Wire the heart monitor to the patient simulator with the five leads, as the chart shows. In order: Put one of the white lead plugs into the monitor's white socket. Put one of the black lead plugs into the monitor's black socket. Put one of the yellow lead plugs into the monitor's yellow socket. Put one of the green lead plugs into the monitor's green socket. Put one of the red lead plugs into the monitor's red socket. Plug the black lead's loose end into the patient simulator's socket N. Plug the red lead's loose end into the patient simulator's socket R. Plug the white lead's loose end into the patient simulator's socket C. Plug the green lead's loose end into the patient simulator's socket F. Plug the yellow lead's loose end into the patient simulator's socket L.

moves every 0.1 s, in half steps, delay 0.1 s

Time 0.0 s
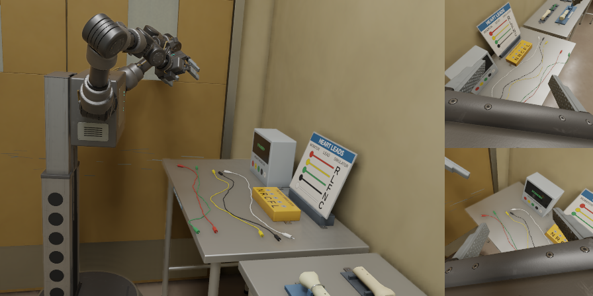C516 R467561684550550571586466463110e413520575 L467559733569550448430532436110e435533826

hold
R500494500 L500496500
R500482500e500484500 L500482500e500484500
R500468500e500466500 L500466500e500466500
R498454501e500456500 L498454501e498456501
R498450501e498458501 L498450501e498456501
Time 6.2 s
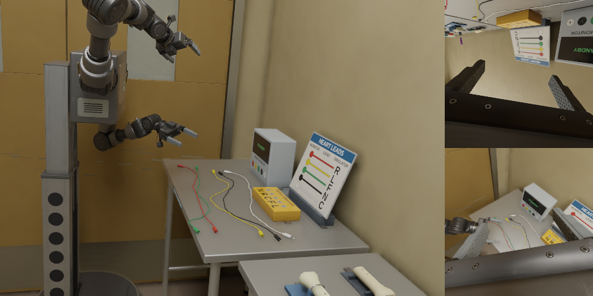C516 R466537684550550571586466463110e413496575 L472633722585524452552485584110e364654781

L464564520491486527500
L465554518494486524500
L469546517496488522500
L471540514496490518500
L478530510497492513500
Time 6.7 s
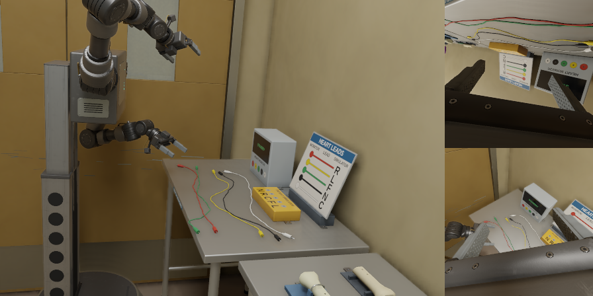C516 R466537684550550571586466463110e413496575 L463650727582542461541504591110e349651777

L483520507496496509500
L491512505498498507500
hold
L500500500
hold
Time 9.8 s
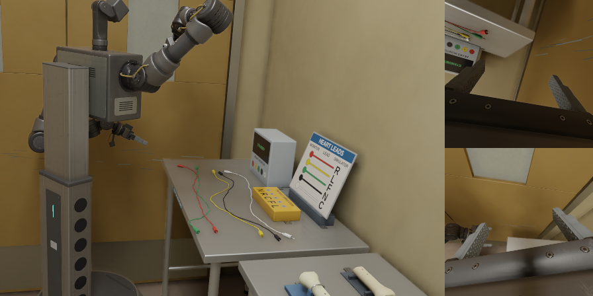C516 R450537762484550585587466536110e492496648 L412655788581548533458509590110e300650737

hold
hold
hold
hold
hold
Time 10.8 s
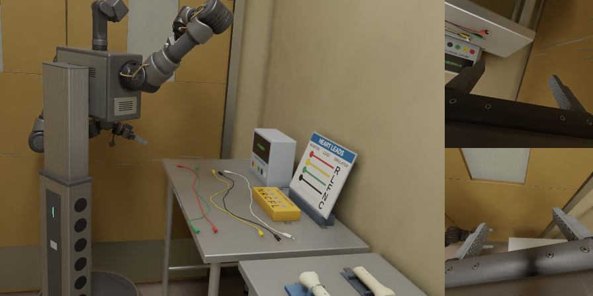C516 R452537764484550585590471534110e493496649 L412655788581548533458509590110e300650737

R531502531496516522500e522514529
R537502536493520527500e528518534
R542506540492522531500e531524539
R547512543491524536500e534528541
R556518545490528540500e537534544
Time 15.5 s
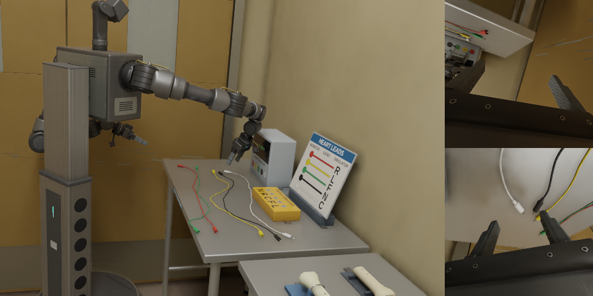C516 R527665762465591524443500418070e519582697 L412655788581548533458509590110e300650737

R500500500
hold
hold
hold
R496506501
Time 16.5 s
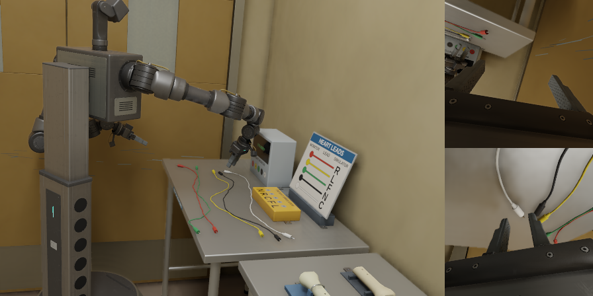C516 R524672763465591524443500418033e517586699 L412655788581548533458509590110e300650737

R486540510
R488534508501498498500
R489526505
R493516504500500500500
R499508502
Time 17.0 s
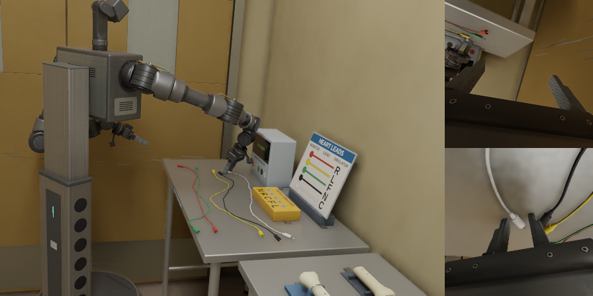C516 R521680765465591524444500417033e515591701 L412655788581548533458509590110e300650737

hold
hold
R498504501500500500467
hold
hold
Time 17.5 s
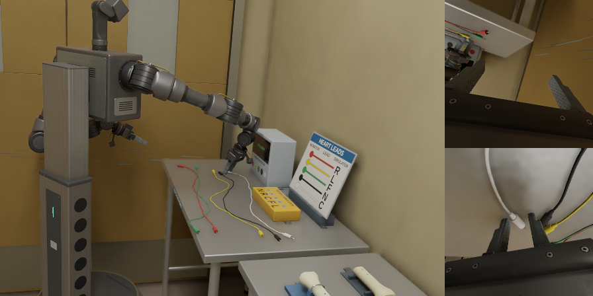C516 R521680765465591524444500417032e515591702 L412655788581548533458509590110e300650737

hold
hold
hold
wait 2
R501492502500502500500
R502480499500504500500
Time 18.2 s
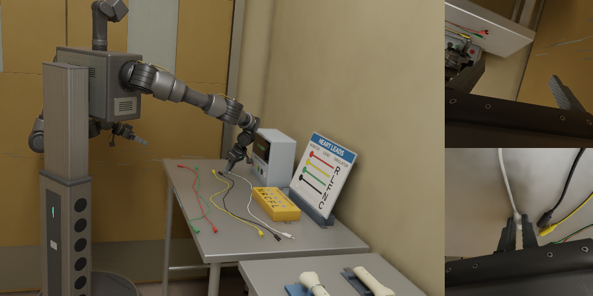C516 R521680765465591524444500417011e515591702 L412655788581548533458509590110e300650737

R505462497500514500500
R508450490500524500500
R512448482502532499500
R513454480502536499500
R515472479501538502500
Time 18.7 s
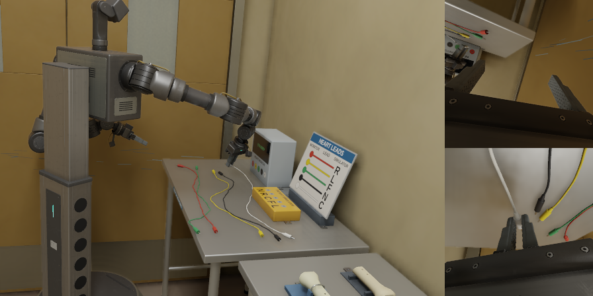C516 R523667762473591532426501433011e519587686 L412655788581548533458509591110e300650737

R515488479501538502500
R515498477500538500500
R515500477500536500500
R517500477500536500500
R515502477500536500500
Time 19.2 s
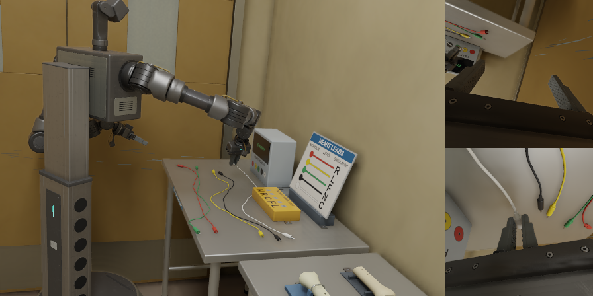C516 R527666757483591539408500460011e519588675 L412655788581548533458509590110e300650737

R514502475500538500500
R517502477502538499500
R514502475500538500500
R514502475501538502500e498494469
R515502477500538500500
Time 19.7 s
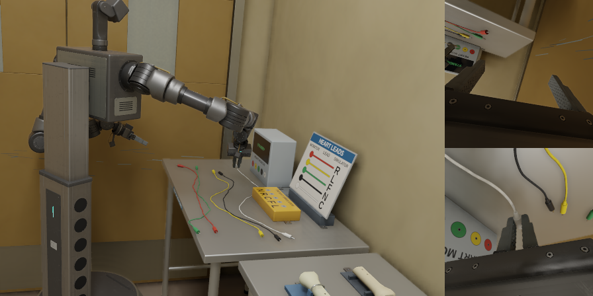C516 R531666750498591542400500495011e518589664 L412655788581548533458509590110e300650737

R515502477500536500500
R515500477500536500500
R517500477500536500500
R514502475500538500500
R515502477500538500500
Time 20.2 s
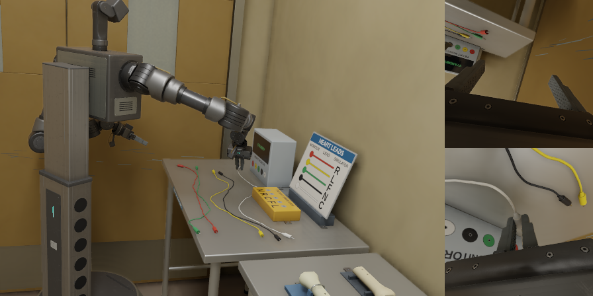C516 R536667744513591540405500530011e517588658 L412655788581548533458509590110e300650737

R515502477500536500500
R515502477500536500500
R517502477500538500500
R515502477500538500500
R515500477499538498500
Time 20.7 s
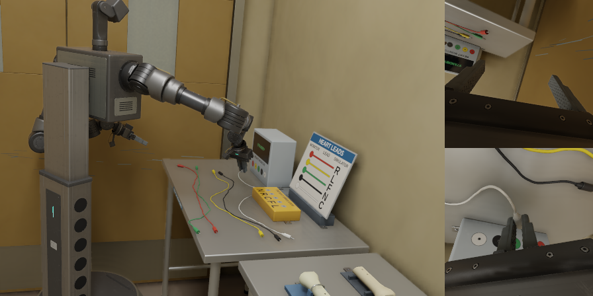C516 R540667737526591534421500562011e516588654 L412655788581548533458509590110e300650737

R516500475499538498500
R515500477500536500500
R515502477500536500500
R519502478500538500500
R522502482500538500500
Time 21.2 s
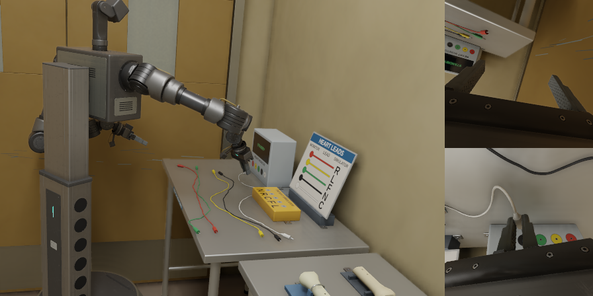C516 R544668731537590522448500585011e516589655 L412655788581548533458509590110e300650737

R526500489500536500500e505500526
R529500492500534500500
R524500496498524501500
R515500500498514501500
R506500500500508500500
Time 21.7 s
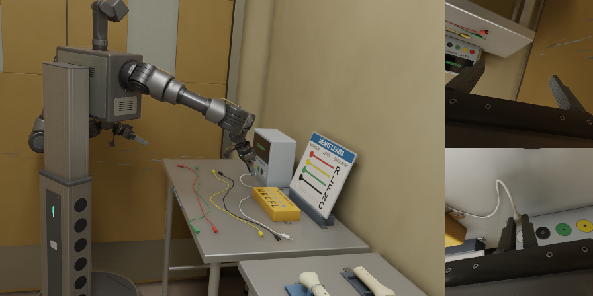C516 R551668728541591510475500597012e517590662 L412655788581548533458509590110e300650737

hold
hold
hold
hold
R511500503500498500500
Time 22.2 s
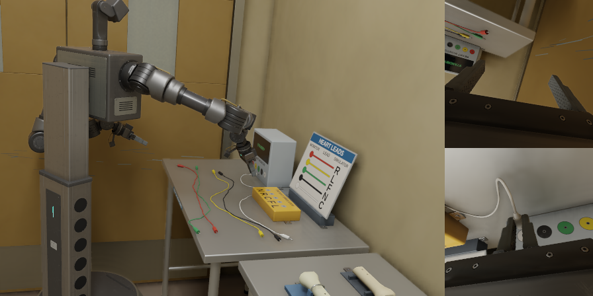C516 R551668728541591510476500597012e517590662 L412655788581548533458509590110e300650737

R520502505
R524502506
R524500506
R522498506
R520498505
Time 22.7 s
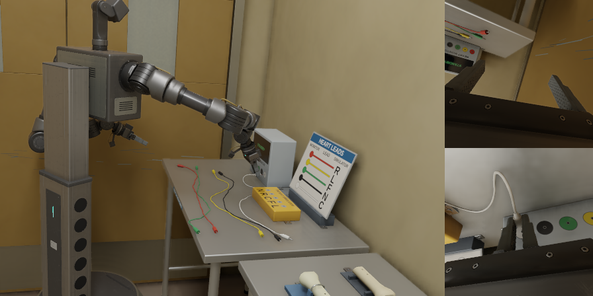C516 R557668730541591511475500597012e517591664 L412655788581548533458509590110e300650737

R520500505
R520498505501500498500
R516498504
hold
hold
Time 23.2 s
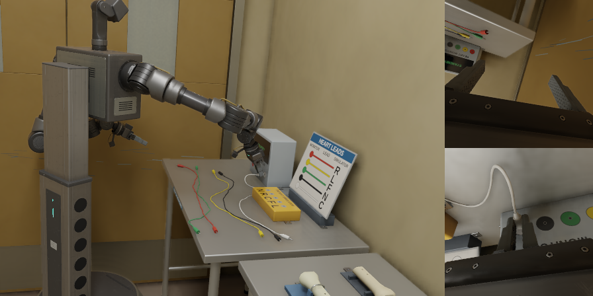C516 R560668730540591511475500597012e518591665 L412655788581548533458509590110e300650737

R520498505501500496500
R531498508500500494500
R540498510502502491500
R540498510504502491500
R536498509
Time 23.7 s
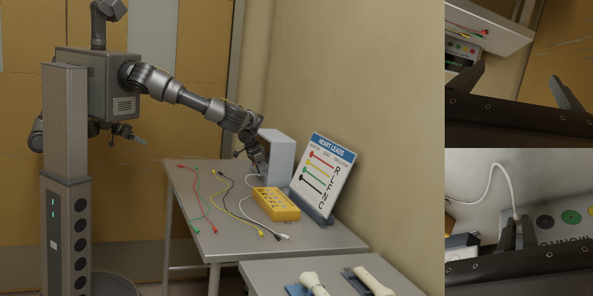C516 R561668731541591510474501597012e518591666 L411654788582547533458509591110e300650737

R524498506504502493500
R515498502503502495500
R506498500501502498500
hold
hold
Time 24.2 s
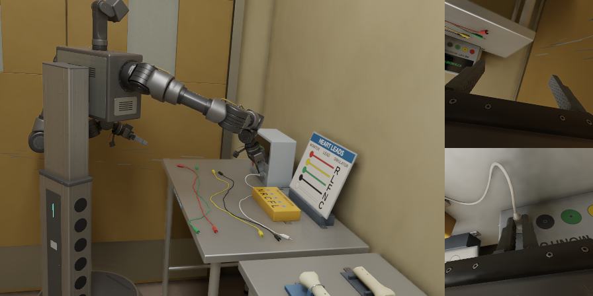C516 R561668731540591510475500597012e518591666 L412655788581548533458509590110e300650737

hold
R501498502
R496498499500500500500
hold
hold
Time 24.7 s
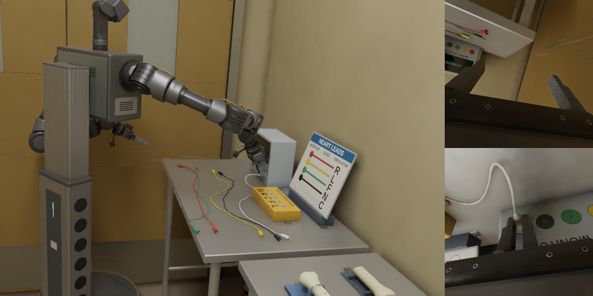C516 R561668731541591510475500597012e518591666 L413655788581548533458509590110e300650737

hold
R496498499500500500512
hold
R496498499
hold
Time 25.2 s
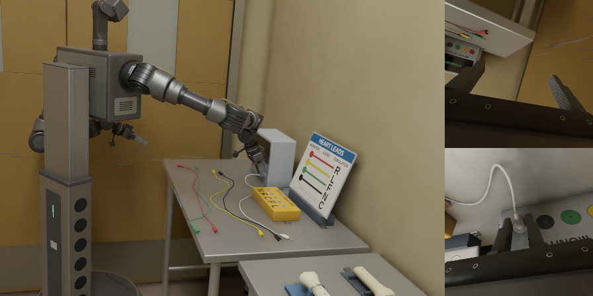C516 R561668731541591510475500597024e518591665 L412655788581548533458509590110e300650737

R496498499
R489492497500498500500
R476482494500490500500
R461474494501480498500
R452472498503472495500
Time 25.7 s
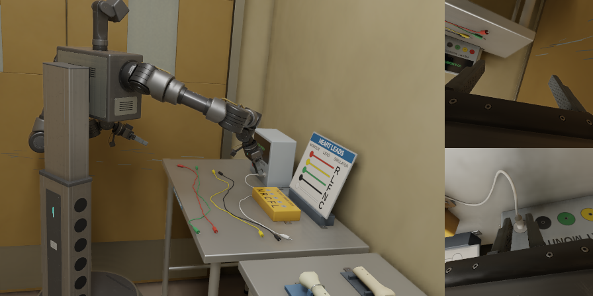C516 R557666730540591513470500595024e518590663 L412655788581548533458509590110e300650737

R449476503501466496500
R455484508501462498500
R462494514503462497500
R469498517503462497500
R470500518503462497500
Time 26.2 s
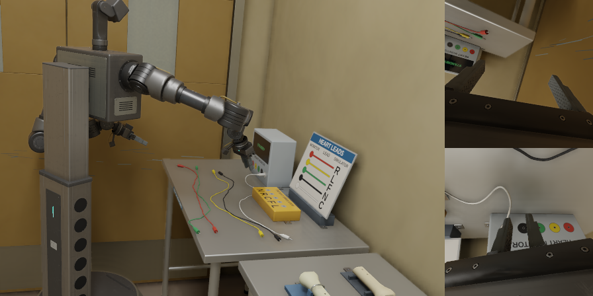C516 R545661732538588528441500580024e516586653 L412655788581548533458509590110e300650737

R470502518503462497500
R468502521505460497500
R470500520505462497500e498490484
R472500518503462497500
R470500518503462497500
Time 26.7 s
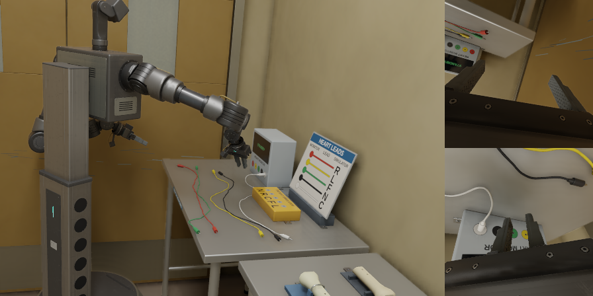C516 R537661737528586542416500554024e515585648 L412655788581548533458509590110e300650737

R468502519506462498500
R470502518506462498500
R472502518506462498500
R470500518504462501500
R470500518504462501500
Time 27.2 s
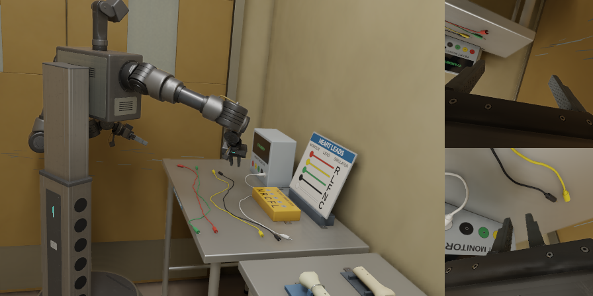C516 R529662742512584554402500520024e515585646 L412655788581548533458509590110e300650737

R470500520506462498500
R470502518506462500500
R470504518504462501500
R472508518504464501500
R476512517504464501500
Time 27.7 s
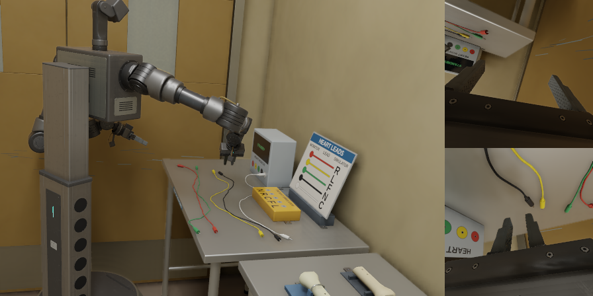C516 R520663748491581558401500484024e515587649 L412655788581548533458509590110e300650737

R481518513504464501500
R486520508504470501500
R493518504502480501500
R498510501501490502500
hold
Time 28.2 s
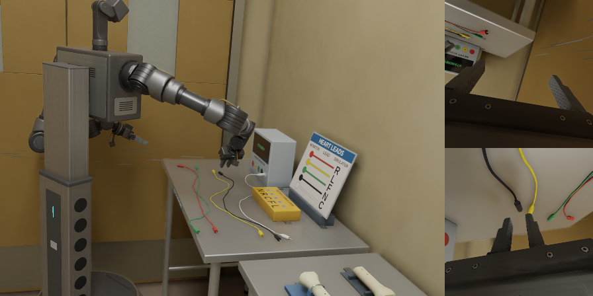C516 R517667750475579556409500459024e516590655 L412655788581548533458509590110e300650737

hold
hold
R493524514499498498500
R487548530499496498500
R486552533500496500500
R489544528500496500500
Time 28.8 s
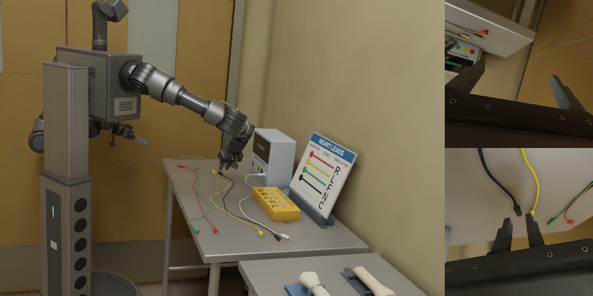C516 R515672753474579555410500457024e516594660 L412655788581548533458509590110e300650737

R492530517
R494516510
R497508505
hold
hold
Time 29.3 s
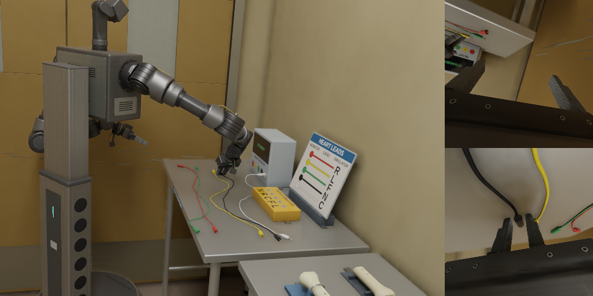C516 R513679758473579555410500456024e515599665 L412655788581548533458509591110e300650737

R499504502500500500476
hold
hold
hold
hold
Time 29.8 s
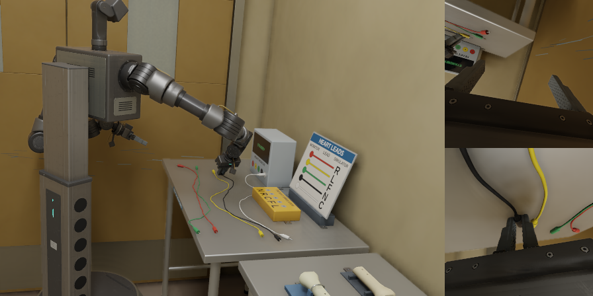C516 R513679757473579555411500455012e515599665 L412655788581548533458509591110e300650737

hold
hold
R502492501500502500500e503490495
R504480499500506500500e505482488
R507462494500514500500
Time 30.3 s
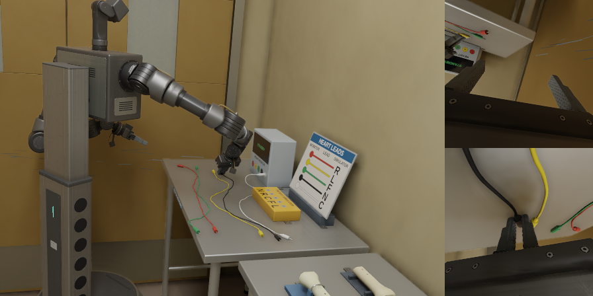C516 R514677758474579555410500457012e515597664 L412655788581548533458509590110e300649737

R507452488500524500500
R514450482500534500500
R520456482502538499500
R524472483502538499500
R524490483500538500500
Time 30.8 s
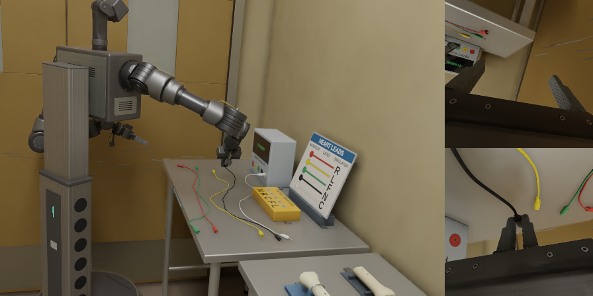C516 R517667754490579561402501483012e515592655 L412655788581548533458509591110e300649737

R525498487500540500500
R525500485500540500500
R525502485500538500500
R527502484500538500500
R526502483500538500500
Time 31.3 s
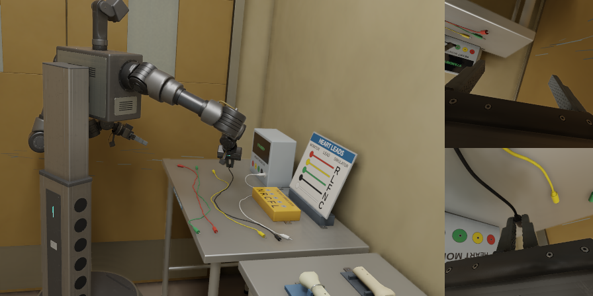C516 R525666749514579560403500523012e513591648 L412655788581548533458509590110e300649737

R525502485500540500500
R525502485500540500500
R525502485499538498500
R525502485499538498500
R525502485500540500500
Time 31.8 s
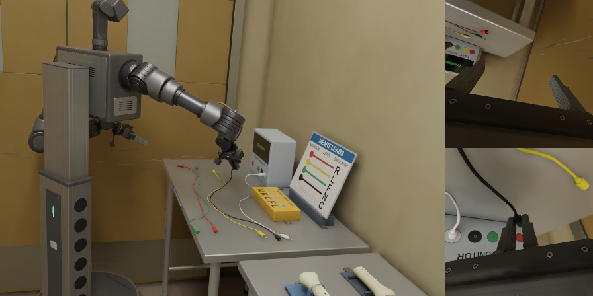C516 R531667745533579552415501553012e513592647 L412655788581548533458509590110e300649737

R525502485500540500500e504506515
R525502485500538500500
R525500485500538500500
R527502484500538500500
R529502486500540500500
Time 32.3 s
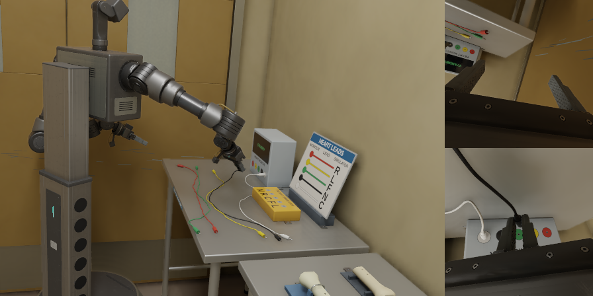C516 R538667741550579537441500580012e513595652 L412655788581548533458509590110e300650737

R532502487500540500500
R533500493499538498500
R534502497498534499500
R527500501498526501500
R515500502500516500500
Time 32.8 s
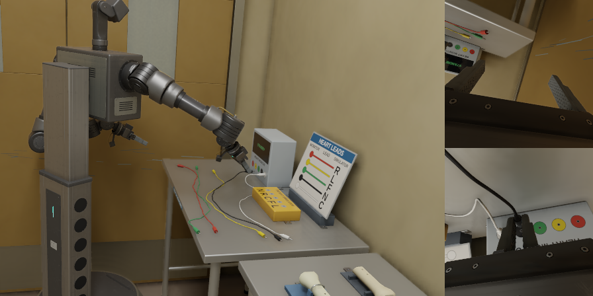C516 R547668739559579518471500596012e513600662 L412655788581548533458509590110e300650737

R506500500
hold
hold
hold
R509500502
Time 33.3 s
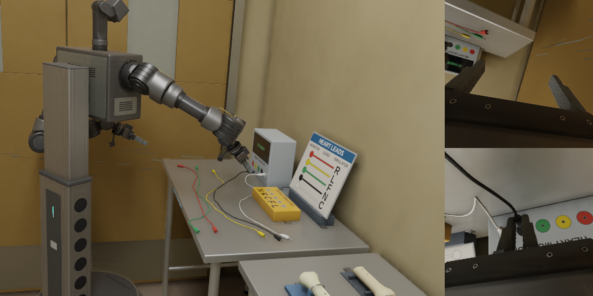C516 R549668739560578515475500597012e513601665 L412655788581548533458509590110e300650737

R518500504501502502500
R522500504
R522500506
R522500506
R520500507
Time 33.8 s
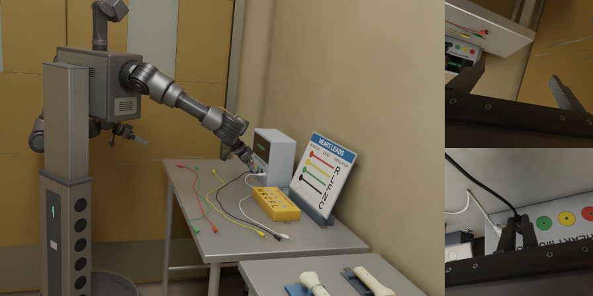C516 R554668740560579515476500597012e514601666 L412655788581548533458509590110e300650737

R520500505
R522500504501500498500e505490503
R526500505501500496500
R533498508500500494500
R539500508502500493500
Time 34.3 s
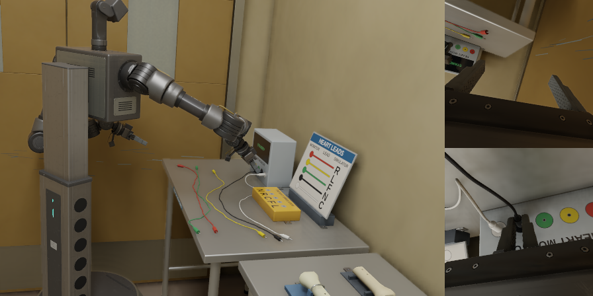C516 R558668741560579515475500597012e514599668 L412655788582548533458509591110e300650737

R542500509504502491500
R537500507502502493500
R526498503503502495500
R513498501503502497500
R499498498502502499500
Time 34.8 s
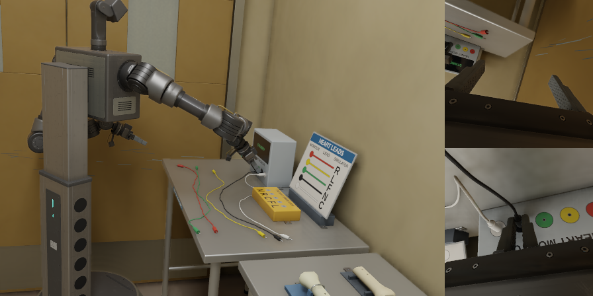C516 R558668741559579515475500597012e514599668 L412655788582548533458509590110e300650737

R498498499
R498500499
hold
hold
hold
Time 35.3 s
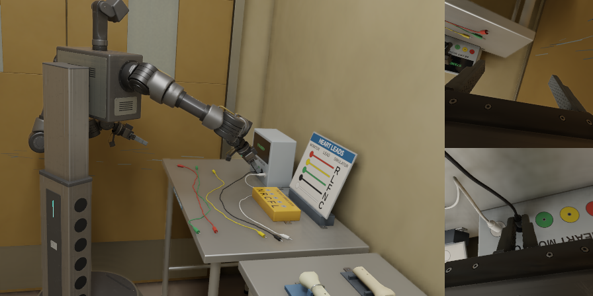C516 R558668741559579515476500597012e514599667 L412655788581548533458509590110e300650737

R498498499498500501512
hold
hold
hold
R498498499
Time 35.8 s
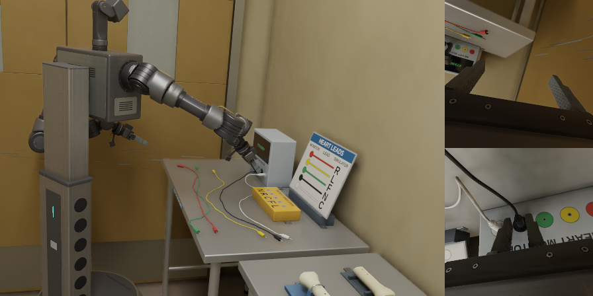C516 R558668741559579515476500597024e514600667 L412655788581548533458509590110e300650737

R491494498
R481486497500496500500
R464478495500486500500
R451472495500474500500
R444474499500468500500
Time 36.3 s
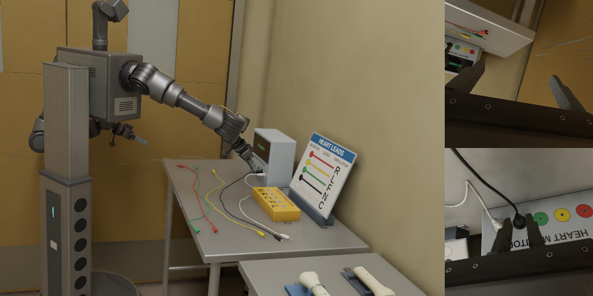C516 R552664740558579519469500595024e515598665 L412655788581548533458509590110e300650737

R441480505500464500500
R445492513501464502500
R450498515501464502500
R453500517502464499500
R455502516502464499500
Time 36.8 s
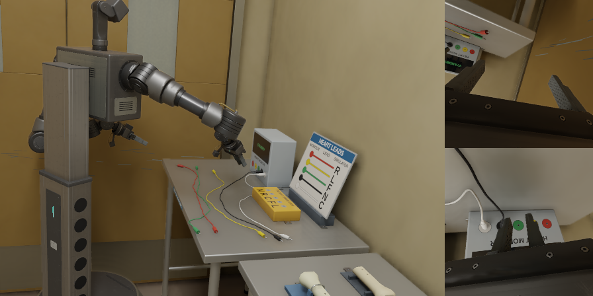C516 R537661743548579537439500579024e514595655 L412655788581548533458509590110e300650737

R455502516500464500500
R455502518500462500500
R453502519500462500500
R453502517500464500500e502490491
R455500516500464500500e500494494
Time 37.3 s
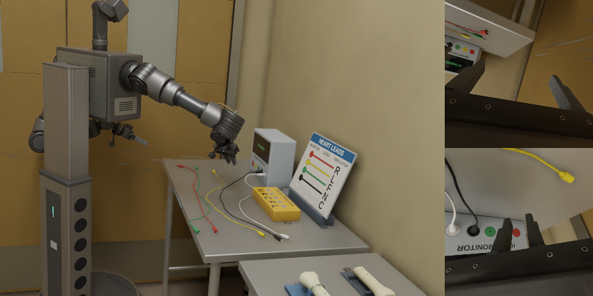C516 R524661747533579551416500554024e513594650 L412655788581548533458509590110e300650737

R455500518501462502500e499498496
R453502517501462502500
R453504517502464499500
R455508516502464499500
R459512515500464500500
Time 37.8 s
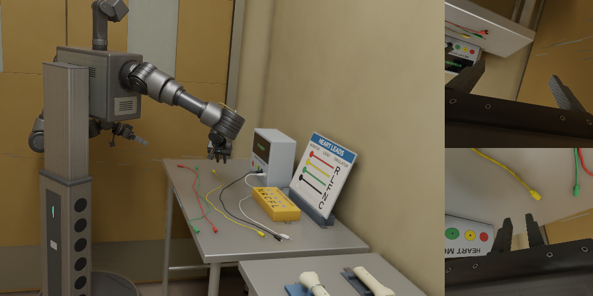C516 R512662752513579560402500522024e513593649 L412655788581548533458509590110e300649737

R466516513500464500500
R476520511500468500500
R485518506501478502500
R492512502501486502500
R498506499
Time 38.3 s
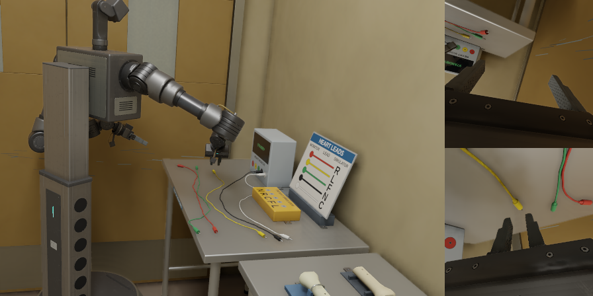C516 R505667755496578562400500494024e513596651 L412655788581548533458509590110e300649737

hold
hold
R501504502
R500526515498492499500
R499546527498484499500
